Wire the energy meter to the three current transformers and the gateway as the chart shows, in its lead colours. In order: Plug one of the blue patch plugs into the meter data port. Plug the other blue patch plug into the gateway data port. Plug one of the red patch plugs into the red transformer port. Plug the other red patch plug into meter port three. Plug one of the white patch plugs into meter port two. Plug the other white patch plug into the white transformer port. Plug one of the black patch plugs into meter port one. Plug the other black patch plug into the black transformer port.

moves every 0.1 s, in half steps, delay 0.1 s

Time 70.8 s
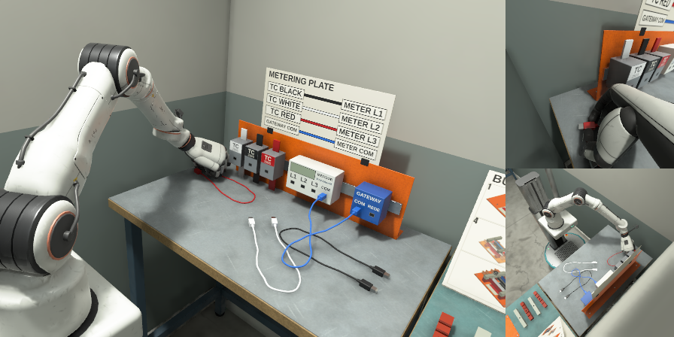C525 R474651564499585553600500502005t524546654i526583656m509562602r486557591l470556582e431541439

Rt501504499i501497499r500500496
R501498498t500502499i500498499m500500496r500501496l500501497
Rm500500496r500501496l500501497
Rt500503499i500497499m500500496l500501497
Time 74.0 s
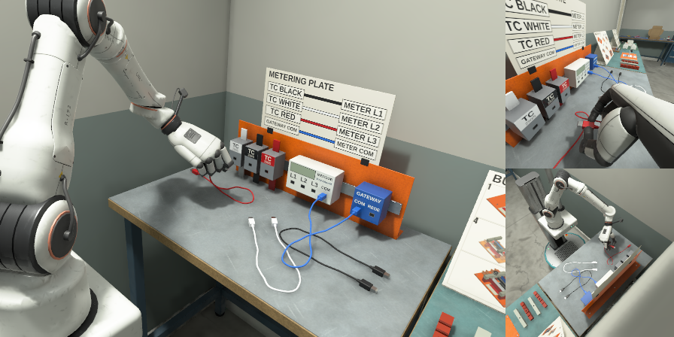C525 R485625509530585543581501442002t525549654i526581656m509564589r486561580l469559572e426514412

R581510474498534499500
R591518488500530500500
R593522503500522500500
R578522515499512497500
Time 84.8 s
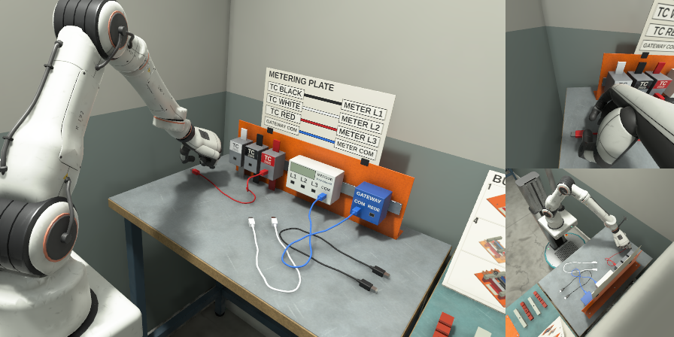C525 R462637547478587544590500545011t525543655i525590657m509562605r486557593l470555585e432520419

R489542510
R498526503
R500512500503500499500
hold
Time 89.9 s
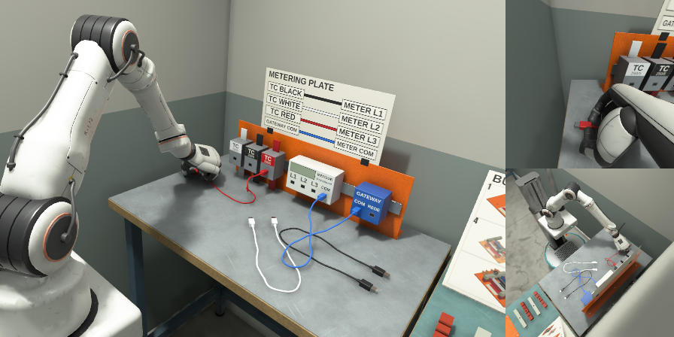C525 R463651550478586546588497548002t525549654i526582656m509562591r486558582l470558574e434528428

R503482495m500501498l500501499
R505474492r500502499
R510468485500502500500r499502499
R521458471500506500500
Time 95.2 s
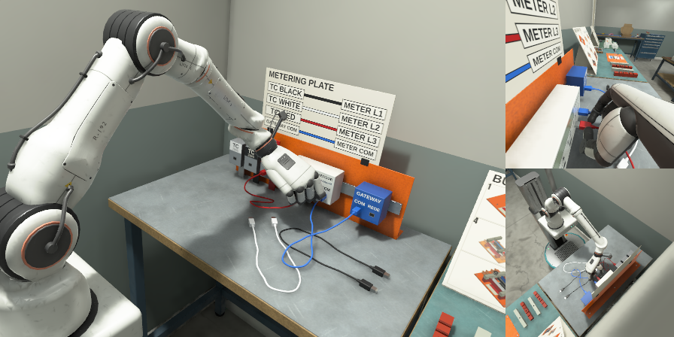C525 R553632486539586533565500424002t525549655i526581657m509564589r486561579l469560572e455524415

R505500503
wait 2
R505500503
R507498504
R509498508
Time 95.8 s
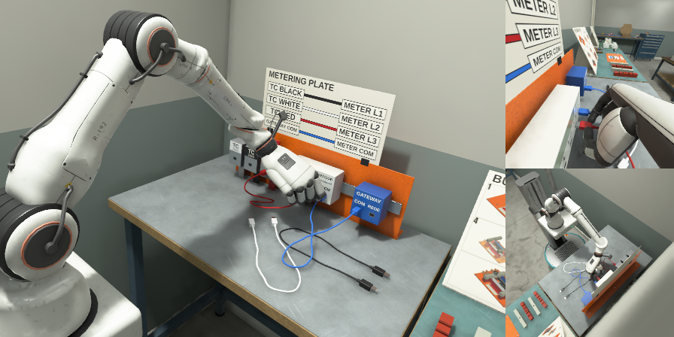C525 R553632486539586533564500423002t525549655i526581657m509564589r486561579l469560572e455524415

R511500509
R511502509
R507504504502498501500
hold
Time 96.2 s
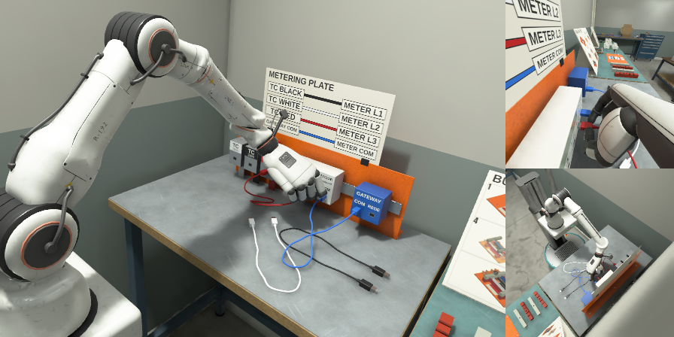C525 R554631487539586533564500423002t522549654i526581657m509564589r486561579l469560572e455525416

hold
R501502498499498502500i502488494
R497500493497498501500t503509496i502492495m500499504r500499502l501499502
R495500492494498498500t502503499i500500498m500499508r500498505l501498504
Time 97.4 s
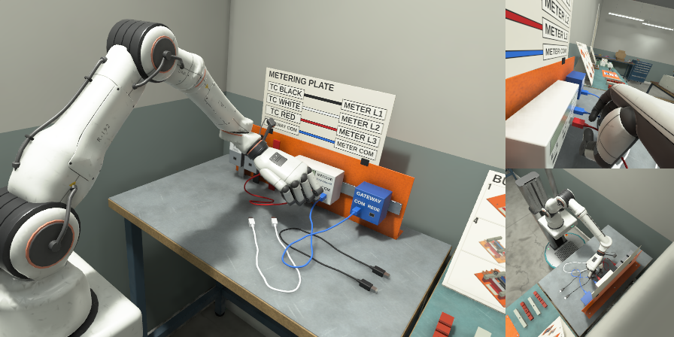C525 R550633483546588513565477427007t524546655i525587657m509561605r486557593l469556582e453528421

Rl500499502
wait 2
Rl501500500
R502500497
hold
R499498497
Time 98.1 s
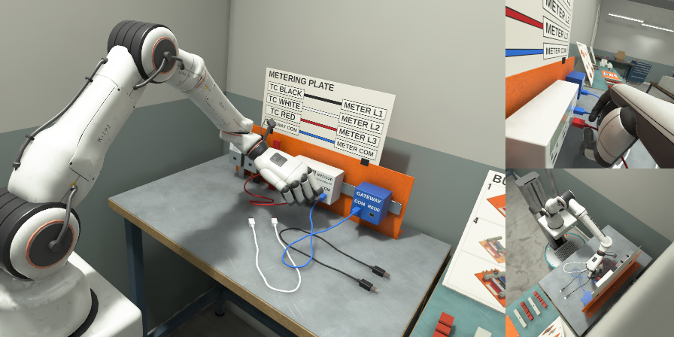C525 R551633483546588513564477427006t524547655i525587657m509561605r486557594l470555585e454528421

hold
hold
Rt500505500i500495500
R498500499
Ri501494500
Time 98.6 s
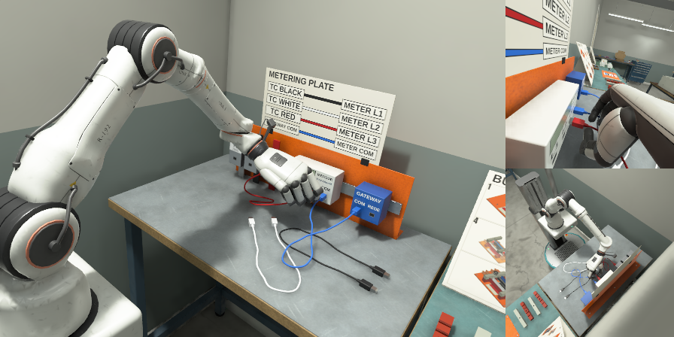C525 R550633483546588513564477427001t524550655i525584657m509561605r486557594l470555585e454528421

Rt500503500i501494500
R501498498i501494500
R503498499t500503500i500494500
R504498501t500504500i500494499
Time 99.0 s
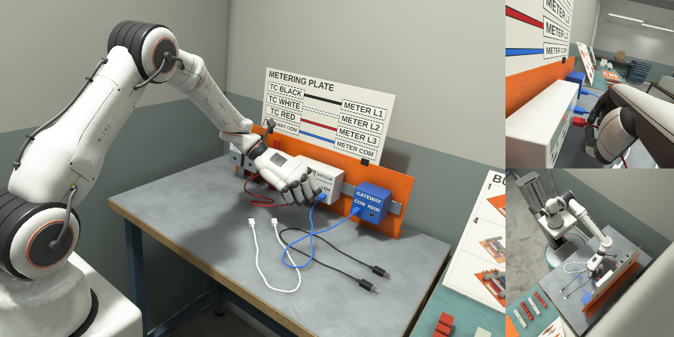C525 R551633483546588513564477427000t524553655i526578657m509561605r486557594l470555585e454528421

R506496502t501500500i500498499
R508496505t501504498i501494497m499500499r500500499l500500499
R510496511t502509495i502490494m500500496r500500496l500500496
R510498514500502500500t503513494i503487493m500499495l501501496
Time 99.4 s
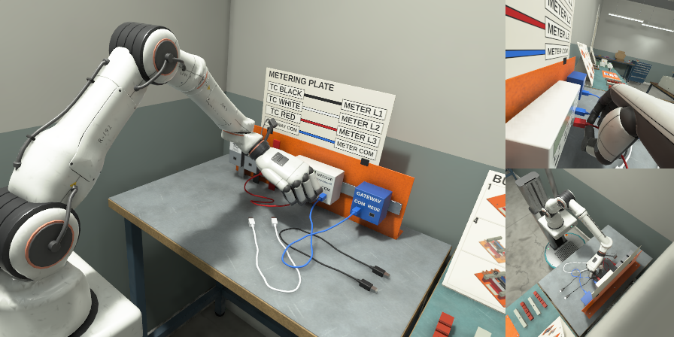C525 R552633484546588513564477427000t523554654i526576657m509561605r486557593l470555584e454529421

R512496518501504498500t503512495m500500495r500500496l501501496
R514496519501504498500m500500495r500500496l501501496
R515496521500502500500i501487493m500500495r500500496
Rm500500496r500501496l500501497
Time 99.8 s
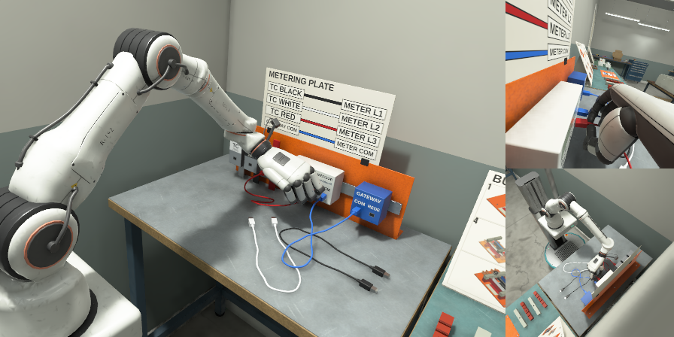C525 R553633485547588512562477425000t521557653i528576657m509561598r486557587l470557578e455532423

Rm500500496r500501496l500501497
R506494509500496500500m500500496r500501496l500501497
R502494501500494500500
R499494497500494500500m500501497r499501497l500501497
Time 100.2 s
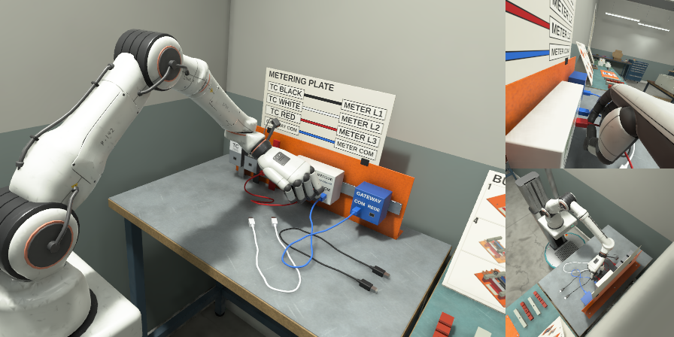C525 R553633485547587513563477425000t521557653i527576657m509561592r486558582l469558574e455532423

R496494495
R498494496499498502500
Rm500502498r500502499l500501499
hold
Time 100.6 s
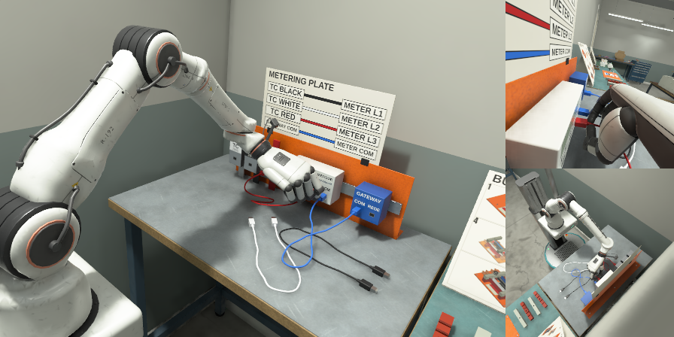C525 R553633485546588513564477427000t521556653i527576658m509562590r486558580l469559572e455530423

hold
Ri502487492r499502499
hold
R498494496
hold
R496494495
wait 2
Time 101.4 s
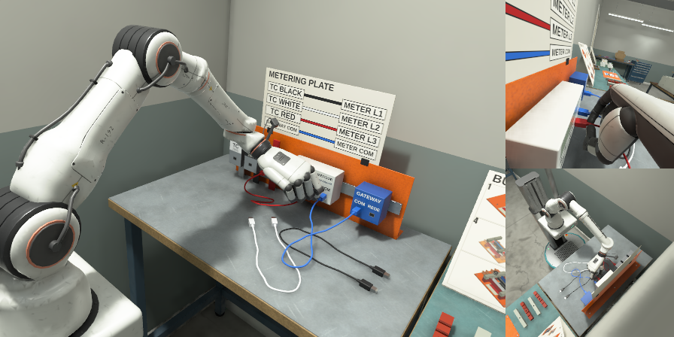C525 R553633485546588513564477427000t521556653i526576658m509564589r485561579l468560572e455530422

hold
R496492495t504505497i501493494m500500503r500499502l501499502
Rt504495500i500505497m500498510r501497509l502497508
R494490494t503489501i499513499m500499510l501498508
R494484491t502489501i499513500m500499512r500498511l501497509
R494484491500498500500t500491501l500499506
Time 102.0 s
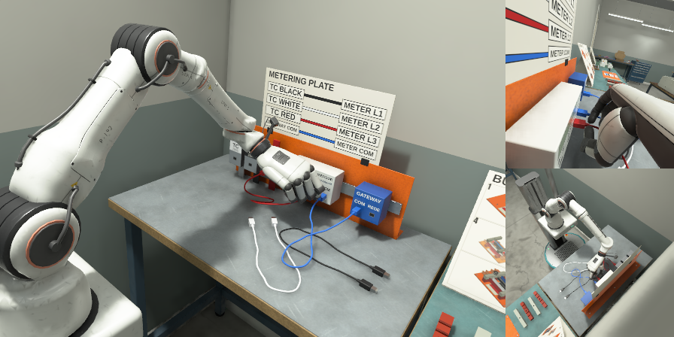C525 R552631485546588513564477427003t524549654i526584656m509563598r486558588l470557579e454530422

R489484488t500497500i499503500m500499505r500499504l501498504
R481480481502496501500m499500503r500500502l500500502
R469478470503490502500t500501500
R457480460504482505500
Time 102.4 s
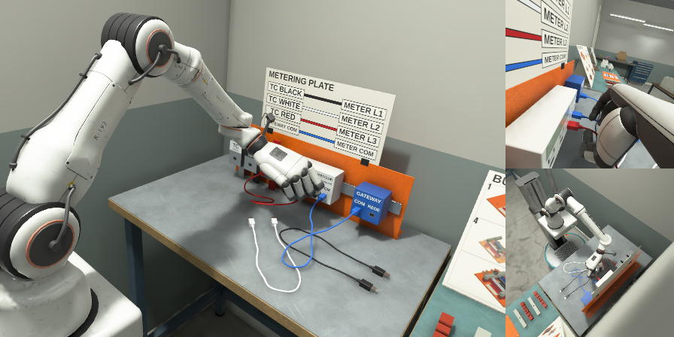C525 R549628482545588515567478429011t524543654i525590657m509562605r486557593l470555585e452525418

R453486458506474509500
R457496460508470510500
R459504464507468512500
R461510468506468513500
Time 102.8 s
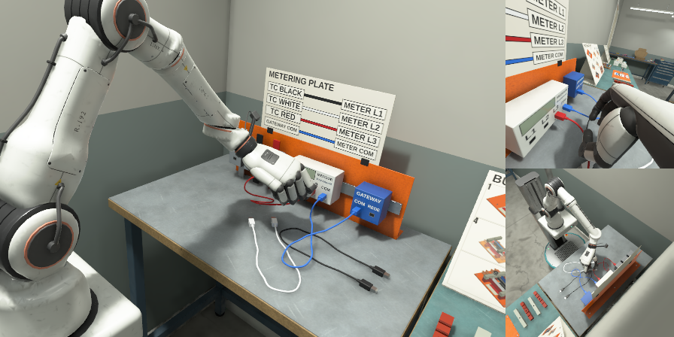C525 R539626474536589528581485443011t524544655i525590657m509562606r486557594l469556585e445513404

R464514472504468512500
R464520472504468512500i500499500
R461530472504468512500
R461540475504470512500
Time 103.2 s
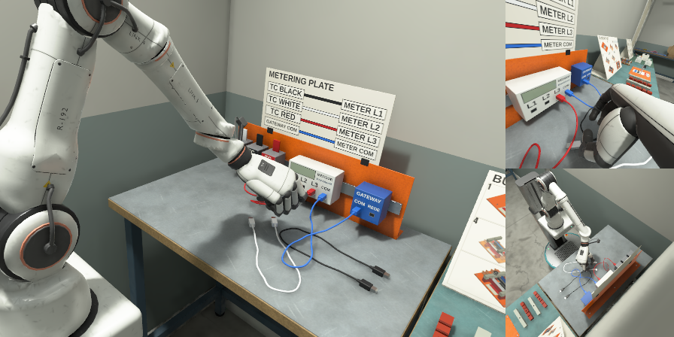C525 R530630469520590538593494464011t524544655i525590657m508562606r486557594l469556585e440507392

R469554482503478509500
R482560495501486506500
R496550509
R509528520
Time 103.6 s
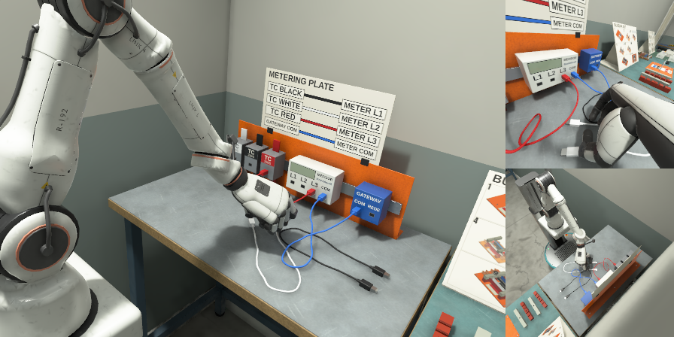C525 R524643467509591541598500479011t524544655i525590657m508562606r486557594l469556585e442507391

R514512526
R514506526
R510504518
R506500513
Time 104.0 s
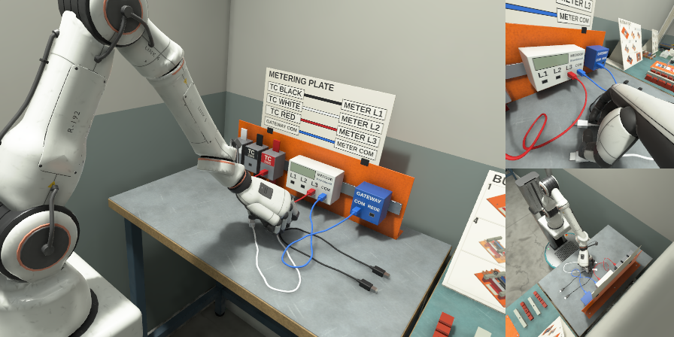C525 R527646473509591541598500479011t524544655i525590657m508562606r486557594l469556585e446510396

R503498507
hold
hold
hold
hold
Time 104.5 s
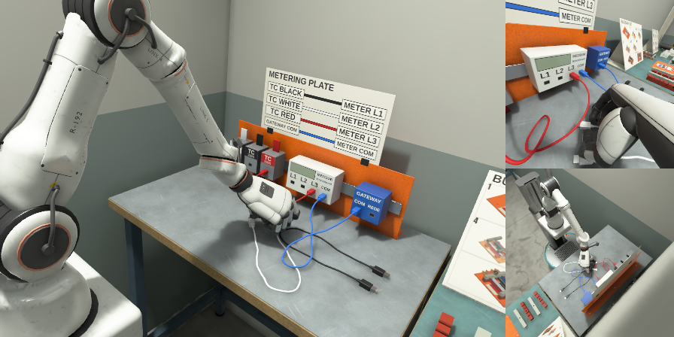C525 R527646474509591541598500479011t524544655i525590657m508562606r486557594l469556585e447511398

R500498500
R500500500
hold
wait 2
R502498497
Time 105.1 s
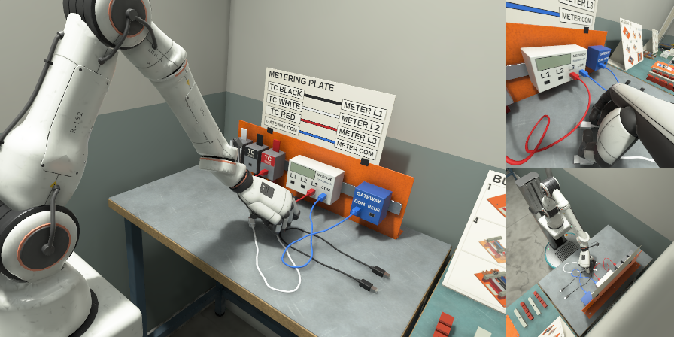C525 R527646474509591541598500479011t524544655i525590657m508562606r486557594l469556585e447511398

R505502496500502500500
R508504495502504501500
R509504497502504501500
R509502497500504500500
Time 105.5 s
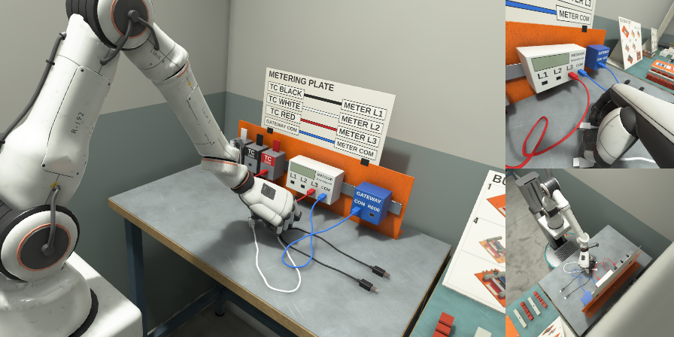C525 R529647474509591541597500477011t524544655i525590657m508562606r486557594l469556585e448512399

R505504496
R501508498
R499510497
R498510499
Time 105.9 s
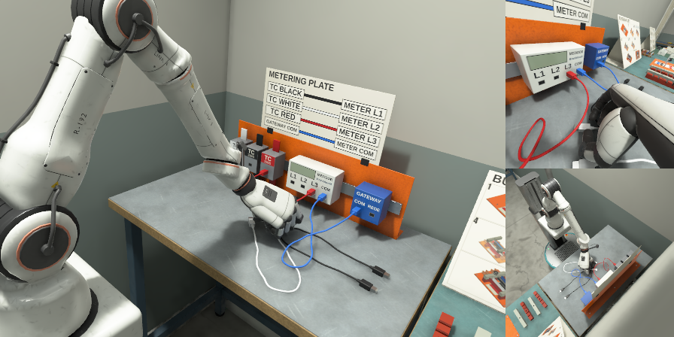C525 R530649474510591541597500476011t524544655i525590657m508562606r486557594l469556585e449512400

R499510497
R498508499
R498496499
hold
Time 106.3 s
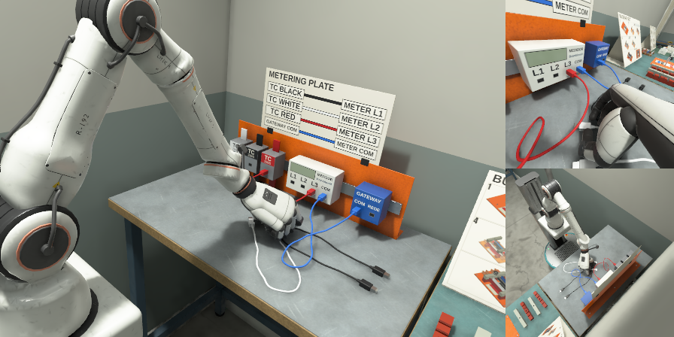C525 R530651474510591541597501475010t525545654i525590657m508562606r486557594l469556585e450513401

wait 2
R499498497
hold
R499500497
R498502499
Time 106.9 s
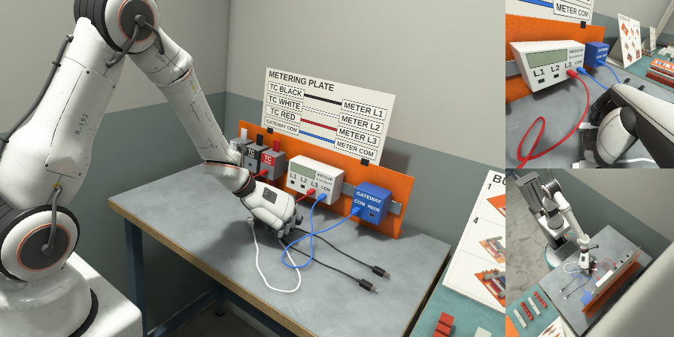C525 R530650474510591541597500476010t525544654i525590657m508562606r486557594l469556585e450513400

R498504499
R499504497
R499506497
R497506498
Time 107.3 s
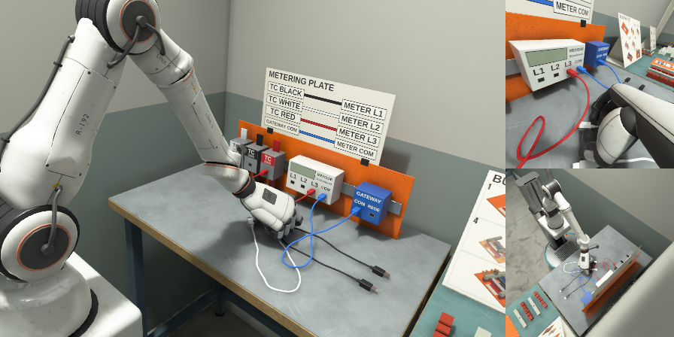C525 R530651474510591541597500475010t525544654i525590657m508562606r486557594l469556585e450513401

R498498499
hold
hold
hold
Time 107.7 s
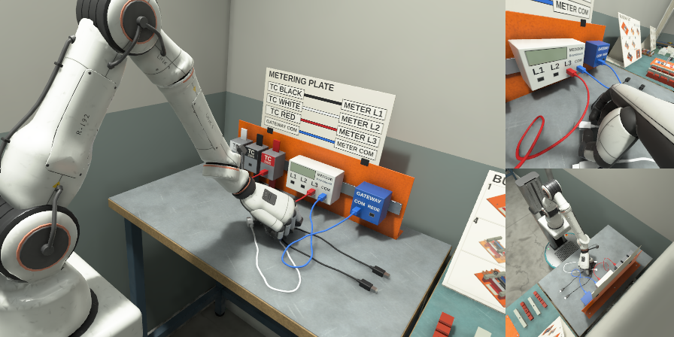C525 R530651473510591541597500476010t525544654i525590657m508562606r486557594l469556585e450514401

hold
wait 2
R498498499501500496500t500502500i500497500
R498496499500500493500t500504500i501495500
Ri501495500
